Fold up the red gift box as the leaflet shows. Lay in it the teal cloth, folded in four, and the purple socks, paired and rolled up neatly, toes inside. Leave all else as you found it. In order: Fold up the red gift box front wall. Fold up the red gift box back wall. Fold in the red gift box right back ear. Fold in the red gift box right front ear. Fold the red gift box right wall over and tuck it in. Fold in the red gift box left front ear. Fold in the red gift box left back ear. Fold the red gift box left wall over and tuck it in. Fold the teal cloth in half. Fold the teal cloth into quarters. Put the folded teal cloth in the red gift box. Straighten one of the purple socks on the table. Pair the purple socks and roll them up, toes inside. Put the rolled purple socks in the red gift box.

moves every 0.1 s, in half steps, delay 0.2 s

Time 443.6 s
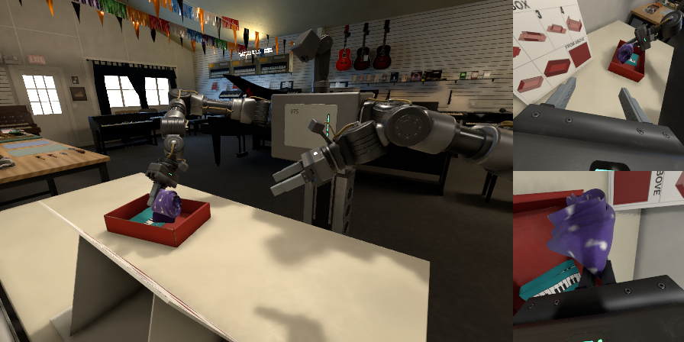C517 R413587431478575438473434429009e415507529 L509551385412547511512500599079e629531362

R498510496496500502500
R499510498
R497510499496500502500
R497510499
R497512499
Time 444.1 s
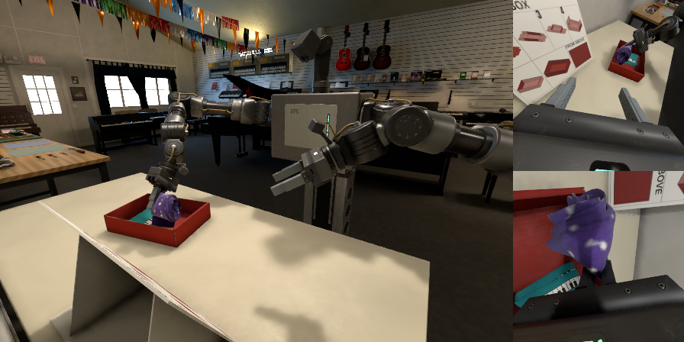C517 R412589430477574437474433431009e415510529 L509551385412547511512500599079e629531362

R499512498498500501500
R499512498496500502500
R500512500
R499510503
R499510503498500501500
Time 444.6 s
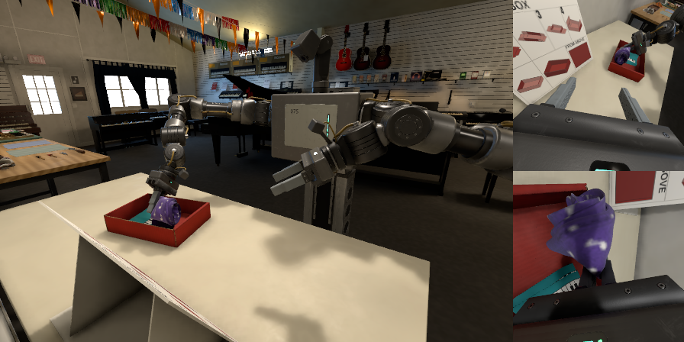C517 R412592429476572435475431432009e415513529 L509551385412547511512500599079e629531362

R498512501
R500512500
R501510502497500499500
R502510504
R502512505498500501500
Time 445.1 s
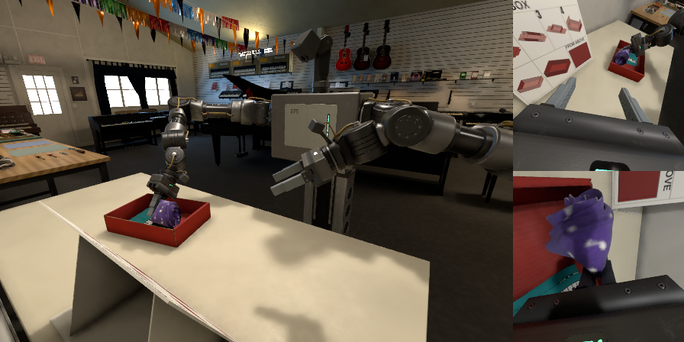C517 R411595429476571434475430433009e414515529 L509551385412547511512500599079e629531362

R502510504496500502500
R502508505
R503508507
R504506509
R504508509498500501500
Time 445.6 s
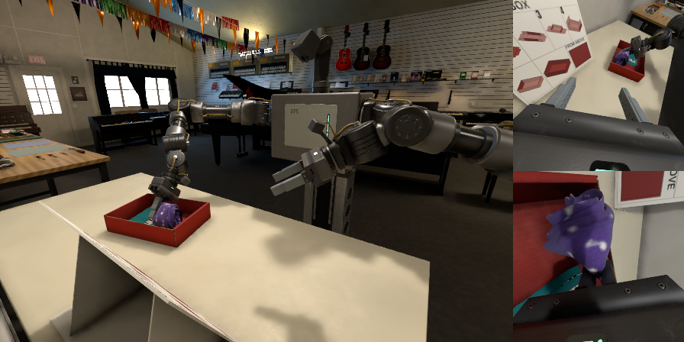C517 R412598431475570433475429434009e414518531 L509551385412547511512500599079e629531362

R503508507
R503510507
R503508507
R504508509
R503508507
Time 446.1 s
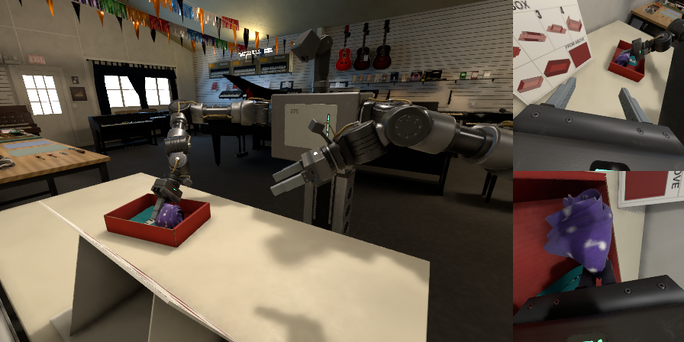C517 R413600433475570433476428435009e414519533 L509551385412547511512500599079e629531362

R501510506
R502510505
R502510505
R502510505
R502510505
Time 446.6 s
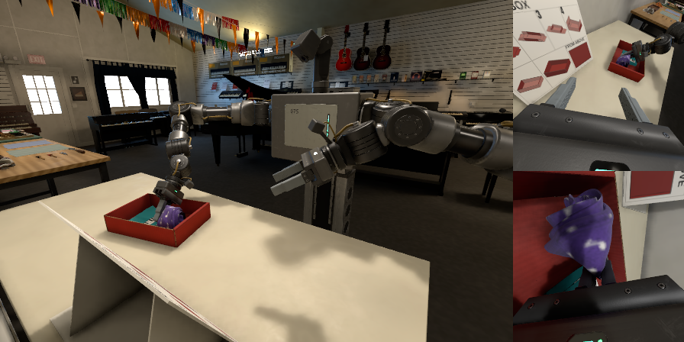C517 R413603434475570433476428435009e414521534 L509551385412547511512500599079e629531362

R502512505
R502510504
R500510504
R501508502
Re498498496
